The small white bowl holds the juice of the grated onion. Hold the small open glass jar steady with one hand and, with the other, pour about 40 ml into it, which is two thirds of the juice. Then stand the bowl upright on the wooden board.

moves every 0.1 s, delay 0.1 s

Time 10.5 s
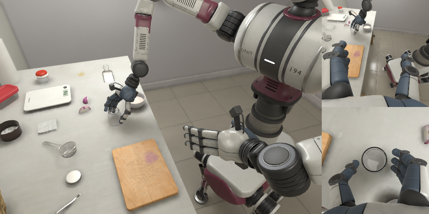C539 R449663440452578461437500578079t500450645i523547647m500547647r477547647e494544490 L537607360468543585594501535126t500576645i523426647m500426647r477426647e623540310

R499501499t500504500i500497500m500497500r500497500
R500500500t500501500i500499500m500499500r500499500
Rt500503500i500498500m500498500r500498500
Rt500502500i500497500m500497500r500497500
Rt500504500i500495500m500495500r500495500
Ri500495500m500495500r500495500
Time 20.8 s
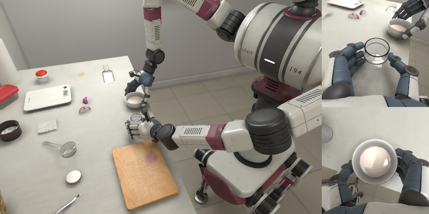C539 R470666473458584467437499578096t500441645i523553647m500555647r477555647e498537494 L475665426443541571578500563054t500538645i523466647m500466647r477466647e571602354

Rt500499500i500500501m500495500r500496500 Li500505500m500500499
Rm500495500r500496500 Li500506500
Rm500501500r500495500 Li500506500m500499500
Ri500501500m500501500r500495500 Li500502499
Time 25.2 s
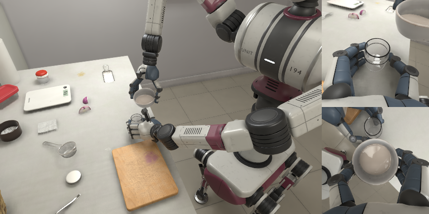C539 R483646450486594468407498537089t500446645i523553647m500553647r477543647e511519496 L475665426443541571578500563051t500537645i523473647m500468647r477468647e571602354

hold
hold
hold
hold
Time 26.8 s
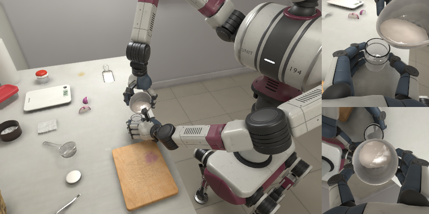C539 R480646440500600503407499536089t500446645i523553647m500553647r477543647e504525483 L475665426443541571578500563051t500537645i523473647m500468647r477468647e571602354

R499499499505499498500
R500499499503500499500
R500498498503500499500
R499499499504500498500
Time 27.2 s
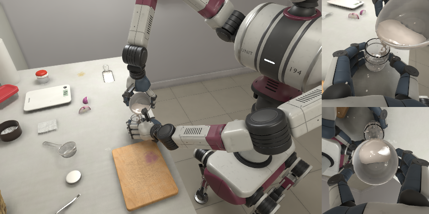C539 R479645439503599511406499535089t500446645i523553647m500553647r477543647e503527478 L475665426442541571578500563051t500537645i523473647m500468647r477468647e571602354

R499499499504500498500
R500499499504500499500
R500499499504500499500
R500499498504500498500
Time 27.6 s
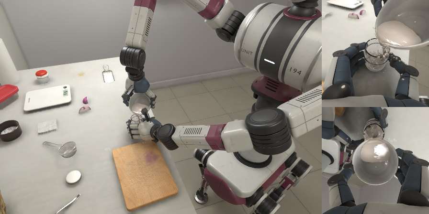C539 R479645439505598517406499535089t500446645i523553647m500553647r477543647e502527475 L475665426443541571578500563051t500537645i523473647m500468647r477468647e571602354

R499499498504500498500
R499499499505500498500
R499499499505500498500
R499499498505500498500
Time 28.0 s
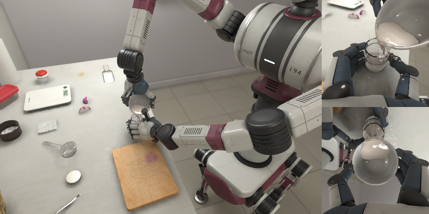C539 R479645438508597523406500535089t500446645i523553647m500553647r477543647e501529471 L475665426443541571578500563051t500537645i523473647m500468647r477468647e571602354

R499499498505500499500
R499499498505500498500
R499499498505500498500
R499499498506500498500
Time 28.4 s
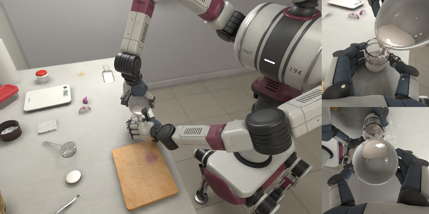C539 R479645438511594531406500535089t500446645i523553647m500553647r477543647e501531465 L475665426443541571578500563051t500537645i523473647m500468647r477468647e571602354

R499499498505500498500
R501500501497500501500
R502501505487500505500e502490530
R503501508482500507500
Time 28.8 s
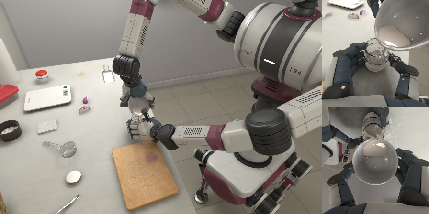C539 R479645438510596527406499535089t500446645i523553647m500553647r477543647e501530468 L475665426443541571578500563051t500537645i523473647m500468647r477468647e571602354

R503502508481500508500
R504502507481500508500
R504503508481500507500
R504504510482500507500
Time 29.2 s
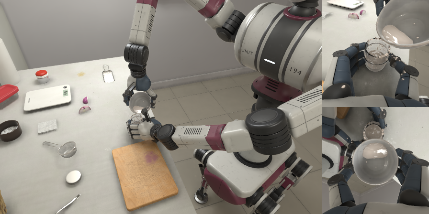C539 R480646440500600503406499535089t500446645i523553647m500553647r477543647e503526480 L475665426443541571578500563051t500537645i523473647m500468647r477468647e571602354

R504505511482500507500e508496531
R505506511482501507500e508496523
R505508511481501507500e507492501
R505509510481500507500
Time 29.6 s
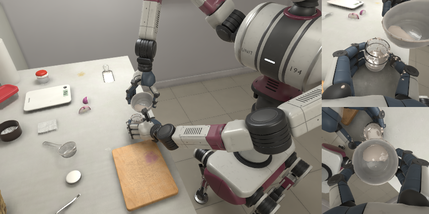C539 R481649445488596473407499536089t500446645i523553647m500553647r477543647e507523492 L475665426443541571578500563051t500537645i523473647m500468647r477468647e571602354

R505507508482500506500
R504502508486500505500e497501481
R502499509490500504500e498503499
R502497507494500503500e500502508
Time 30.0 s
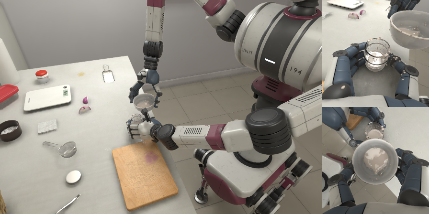C539 R483650448482587454407499536089t500446645i523553647m500553647r477543647e507522483 L475665426443541571578500563051t500537645i523473647m500468647r477468647e571602355

R502496505496500502500
R501497503
R501499501499500501500
hold
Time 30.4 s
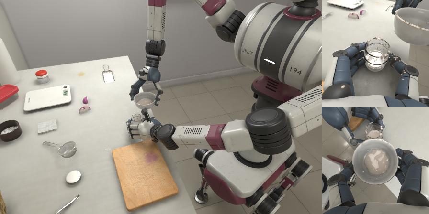C539 R484649450480585451407499536089t500446645i523553647m500553647r477543647e507522487 L475665426443541571578500563051t500537645i523473647m500468647r477468647e571602354

hold
hold
hold
hold
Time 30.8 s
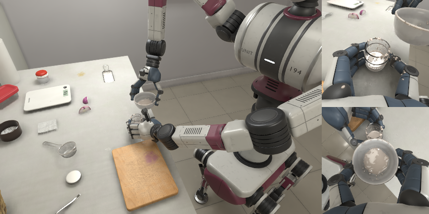C539 R484649450480585451407499536089t500446645i523553647m500553647r477543647e507522486 L475665426443541571578500563051t500537645i523473647m500468647r477468647e571602354

hold
hold
hold
hold
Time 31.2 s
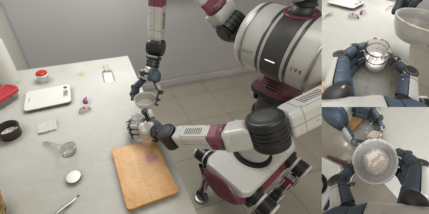C539 R484649450480585451407499536089t500446645i523553647m500553647r477543647e507522486 L475665426443541571578500563051t500537645i523473647m500468647r477468647e571602354

hold
hold
hold
hold
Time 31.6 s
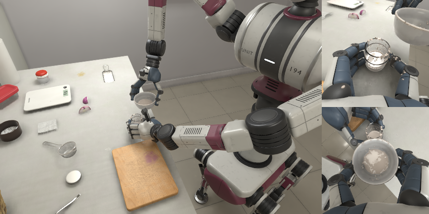C539 R484649450480585451407499536089t500446645i523553647m500553647r477543647e507522486 L475665426443541571578500563051t500537645i523473647m500468647r477468647e571602354

hold
hold
hold
hold
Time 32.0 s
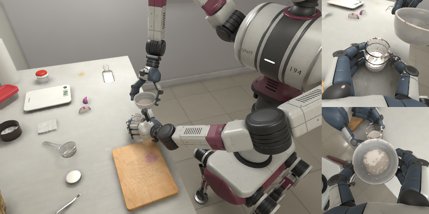C539 R484649450480585451407499536089t500446645i523553647m500553647r477543647e507522486 L475665426443541571578500563051t500537645i523473647m500468647r477468647e571602354

hold
hold
hold
hold
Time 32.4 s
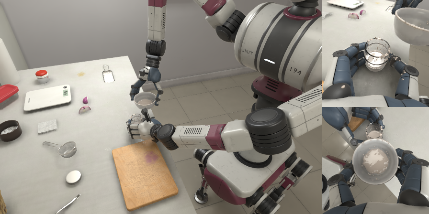C539 R484649450480585451407499536089t500446645i523553647m500553647r477543647e507522486 L475665426443541571578500563051t500537645i523473647m500468647r477468647e571602354

hold
hold
hold
Lt500490499i500505499m500505499r500505499
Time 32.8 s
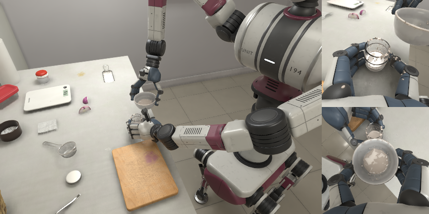C539 R484649450480585451407499536089t500446645i523553647m500553647r477543647e507522486 L475665426443541571578500563051t500537645i523473647m500468647r477468647e571602354

Lt500501500i500501500m500501500r500501500
Lt500501500i500498500m500498500r500498500
Lt500502500i500497500m500497500r500497500
Lt500503500i500496500m500496500r500496500
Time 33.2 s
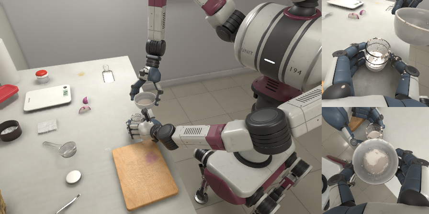C539 R484649450480585451407499536089t500446645i523553647m500553647r477543647e507522486 L475665426443541571578500563055t500539645i523472647m500467647r477467647e571602354

Lt500508500i500488500m500491500r500492500
Lt500513500i500481500m500485500r500486500
Lt500509500m500488500
hold
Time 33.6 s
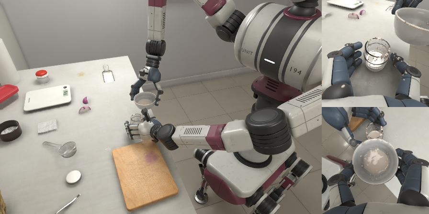C539 R484649450480585451407499536089t500446645i523553647m500553647r477543647e507522486 L475665426443541571578500563074t500548645i523458647m500456647r477456647e571602354

hold
hold
hold
Li500499500
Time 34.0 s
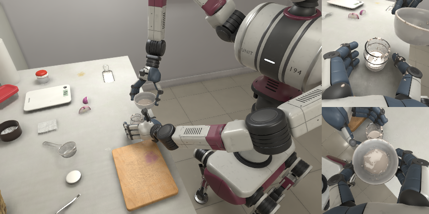C539 R484649450480585451407499536089t500446645i523553647m500553647r477543647e507522486 L475665426443541571578500563081t500550645i523452647m500452647r477452647e571602354

hold
hold
hold
hold
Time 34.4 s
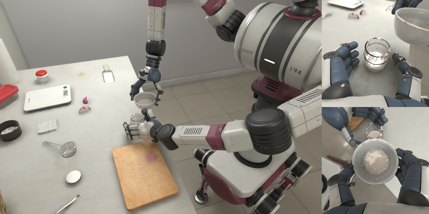C539 R484649450480585451407499536089t500446645i523553647m500553647r477543647e507522486 L475665426443541571578500563081t500550645i523451647m500452647r477452647e571602354

hold
L503498497
L508493491
R500498496 L513487483
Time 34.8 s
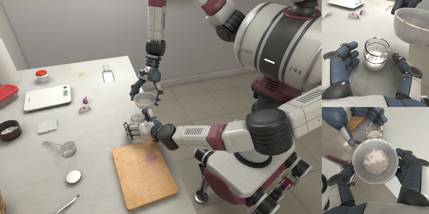C539 R484649450480585451407499536089t500446645i523553647m500553647r477543647e507522486 L476664425442541571578500563081t500550645i523451647m500452647r477452647e571602354

R500495490 L519482476
R500491480 L523477471500499500500
R500486471 L527474466500498499500
R500483463 L531475462500496499500
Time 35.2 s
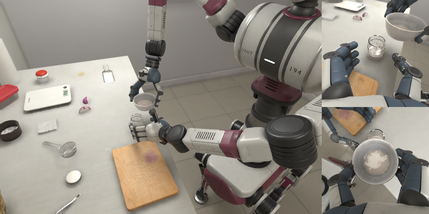C539 R483646442480585451407499536089t500446645i523553647m500553647r477543647e509519481 L486655413441541570576500565081t500550645i523451647m500452647r477452647e579593334

R500480457 L533478459499491498500
R500481453 L534481458498487497500
R500483451 L535484457498484496500
R500489450e509496466 L535487457498483496500
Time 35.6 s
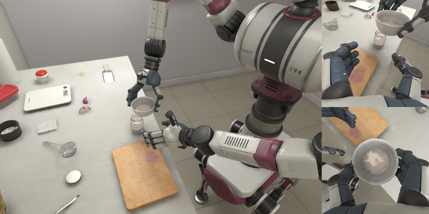C539 R483639425480585451407499536089t500446645i523553647m500553647r477543647e513515474 L498647398433544560566500575081t500550645i523451647m500452647r477452647e591587320

R500495449e507500461 L535487456497482496500
R500501448e505506458 L534488457497482496500
R500507450 L532489460498483496500
R500514451 L526491467498486497500
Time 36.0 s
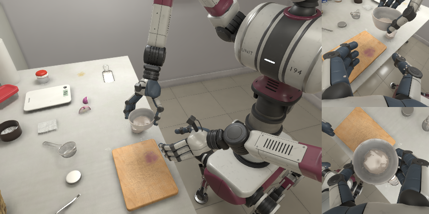C539 R484639401480585451407499536089t500446645i523553647m500553647r477543647e516516454 L514641377422550537542499591081t500550645i523451647m500452647r477452647e614583305

R499518452 L518493475498489497500
R499521454 L511497485499493498500
R499522456
R500524463 L501500499
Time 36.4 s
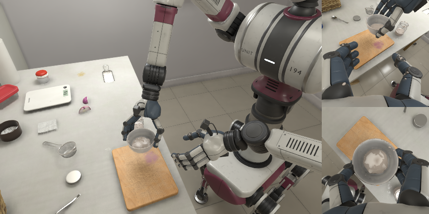C539 R484647381480585451407499536089t500446645i523553647m500553647r477543647e516526437 L520639370420553527532500595081t500550645i523451647m500452647r477452647e620581302

R499526474
R499526486e502523475
R499523496
R500518500
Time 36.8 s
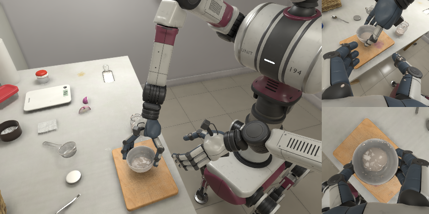C539 R484658374480585451407499536089t500446645i523553647m500553647r477543647e516536427 L520639370420553527532500595081t500550645i523451647m500452647r477452647e620581302

R500513501
R500508501 L500500500
R499503501500501500500
hold
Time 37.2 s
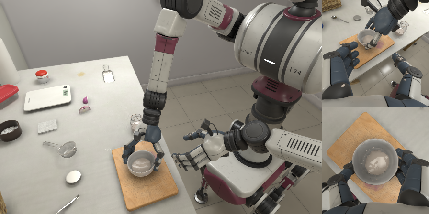C539 R484662374480584450407499536089t500446645i523553647m500553647r477543647e516539425 L520639370420553527532500595081t500550645i523451647m500452647r477452647e620581302

R500500500
hold
hold
hold
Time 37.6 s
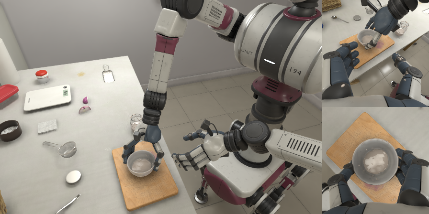C539 R484662374479584451407499537089t500446645i523553647m500553647r477543647e516539424 L520639370420553527532500595081t500550645i523451647m500452647r477452647e620581302

hold
hold
hold
hold
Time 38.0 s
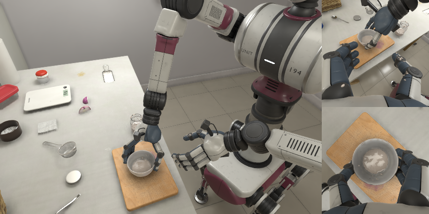C539 R484662374480585451407499537089t500446645i523553647m500553647r477543647e516539424 L520639370420553527532500595081t500550645i523451647m500452647r477452647e620581302

hold
hold
hold
hold
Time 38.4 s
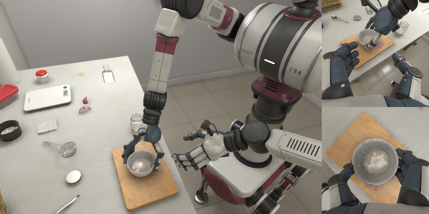C539 R484662374480585451407499537089t500446645i523553647m500553647r477543647e516539424 L520639370420553527532500595081t500550645i523451647m500452647r477452647e620581302

hold
Rt500519500i500489500m500488500r500489499
hold
hold
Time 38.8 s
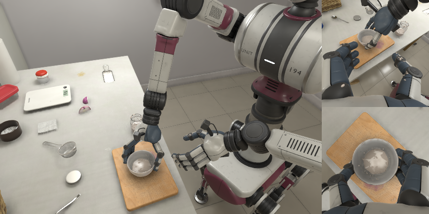C539 R484662374480585451407499537089t500446645i523553647m500553647r477543647e516539424 L520639370420553527532500595081t500550645i523451647m500452647r477452647e620581302

hold
hold
hold
hold
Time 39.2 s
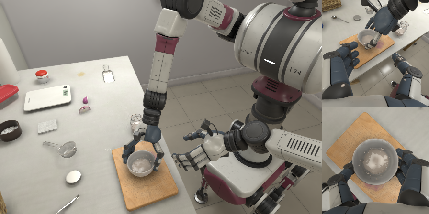C539 R484662374480585451407499537089t500446645i523553646m500553647r477543647e516539424 L520639370420553527532500595081t500550645i523451647m500452647r477452647e620581302

hold
hold
hold
hold
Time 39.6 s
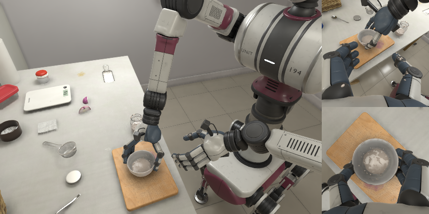C539 R484662374480585451407499537089t500446645i523553646m500553647r477543647e516539424 L520639370420553527532500595081t500550645i523451647m500452647r477452647e620581302

hold
hold
hold
hold
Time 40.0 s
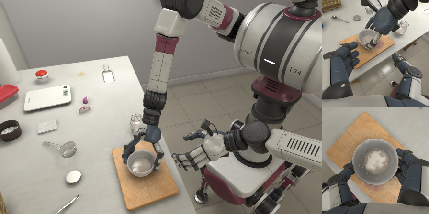C539 R484662374480585451407499537089t500446645i523553646m500553647r477543647e516539424 L520639370420553527532500595081t500550645i523451647m500452647r477452647e620581302

hold
hold
hold
hold
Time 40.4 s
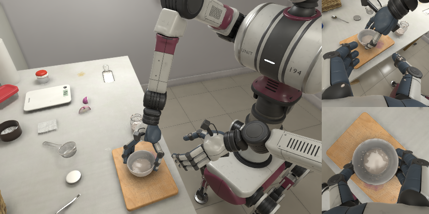C539 R484662374480585451407499537089t500446645i523553646m500553647r477543647e516539424 L520639370420553527532500595081t500550645i523451647m500452647r477452647e620581302

hold
hold
hold
hold
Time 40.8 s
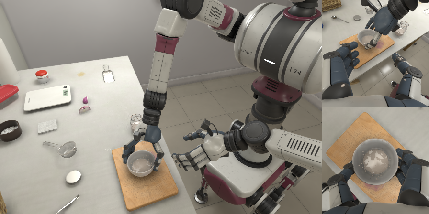C539 R484662374480585451407499537089t500446645i523553646m500553647r477543647e516539424 L520639370420553527532500595081t500550645i523451647m500452647r477452647e620581302

hold
Rt500514500i500492500m500491500r500492499
Rt500505500i500497500m500497500r500497500
Rt500499500i500501500m500501500r500501500
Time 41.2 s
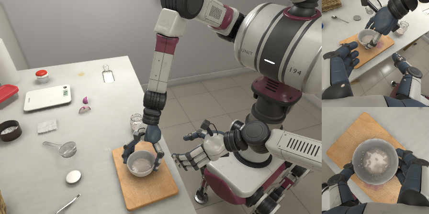C539 R484662374480585451407499537090t500446645i523553646m500554646r477544647e516539424 L520639370420553527532500595081t500550645i523451647m500452647r477452647e620581302

Rt500498500i500502500m500502500r500502500
R500500500t500497500i500503500m500503500r500503500
Rt500496500i500504500m500504500r500504500
Rt500488500i500511500m500511500r500519500
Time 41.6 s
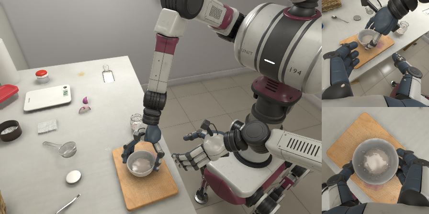C539 R484662374480584451407499537097t500442645i523557646m500557646r477547647e516539424 L520639370420553527532500595081t500550645i523451647m500452647r477452647e620581302

Ri500509500m500509500
Rt500493500i500505500m500505500
hold
hold
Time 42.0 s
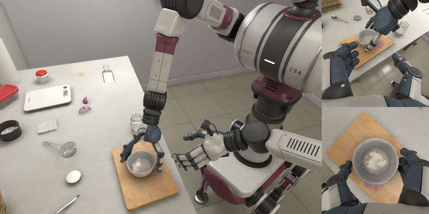C539 R484662374480584451407499537114t500433645i523565647m500565647r477564647e516539424 L520639370420553527532500595081t500550645i523451647m500452647r477452647e620581302

hold
R500499501t500498500i500503500m500502500r500503500
R502493504t500496500i500504500m500504500r500505500
R504486508r500504500
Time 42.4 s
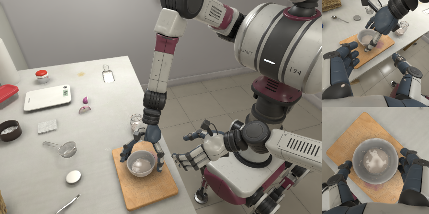C539 R484661374480585451407499537117t500432645i523567646m500566647r477566647e516539424 L520639370420553527532500595081t500550645i523451647m500452647r477452647e620581302

R506476514
R507470518
R508467520e509467523
R508468519e509470524
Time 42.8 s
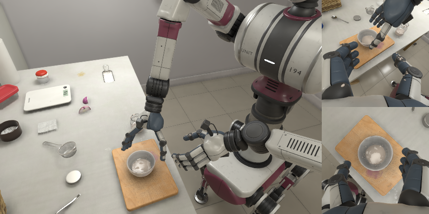C539 R487649381479584450407499537123t500429645i523569646m500569647r477569647e520526432 L520639370420553527532500595081t500550645i523451647m500452647r477452647e620581302

R506474515e506477522
R504482511e504483518
R502491505
hold
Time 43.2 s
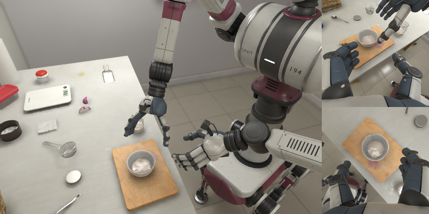C539 R489641386479584450407499537123t500429645i523569646m500569647r477569647e522519439 L520639370420553527532500595081t500550645i523451647m500452647r477452647e620581302

hold
hold
R500499500
hold
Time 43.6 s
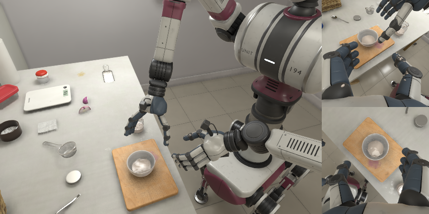C539 R489641386480584451407499537123t500429645i523569646m500569647r477569647e522519439 L520639370420553527532500595081t500550645i523451647m500452647r477452647e620581302

R500500500
hold
hold
hold
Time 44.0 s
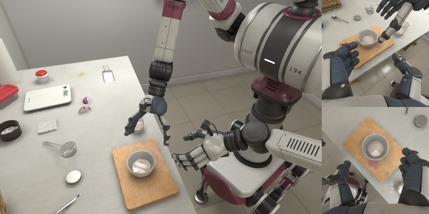C539 R489641386480584451407499537123t500429645i523569646m500569647r477569647e522519439 L520639370420553527532500595081t500550645i523451647m500452647r477452647e620581302

hold
hold
hold
hold
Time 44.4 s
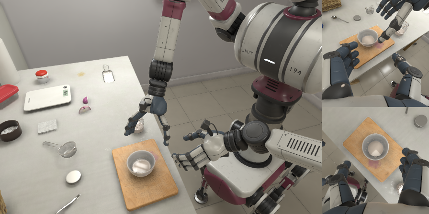C539 R489641386480584451407499537123t500429645i523569646m500569647r477569647e522519439 L520639370420553527532500595081t500550645i523451647m500452647r477452647e620581302

hold
hold
hold
hold
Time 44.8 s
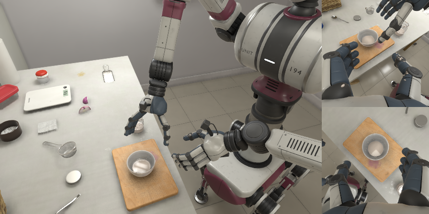C539 R489641386480584451407499537123t500429645i523569646m500569647r477569647e522519439 L520639370420553527532500595081t500550645i523451647m500452647r477452647e620581302

done
